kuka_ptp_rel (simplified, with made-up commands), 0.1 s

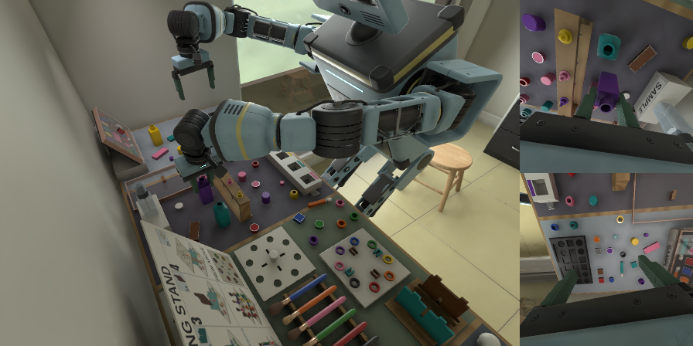R joints 134 49 -88 91 99 -102 -61, 549 -298 235, 0 0 -100, 97 25 0, 110. L joints 130 6 -108 52 -67 75 -39, 652 34 115, 2 -16 -99, 99 14 0, 35. Torso joints 345. Base. Camera 728 602 666, -30 -67 -68, -90 43 -3

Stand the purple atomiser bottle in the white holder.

L: PTP_REL {A1 2.39, A2 0.83, A3 0.79, A4 3.93, A5 0.42, A6 0.84, A7 3.14}
L: GRIP(28.5)
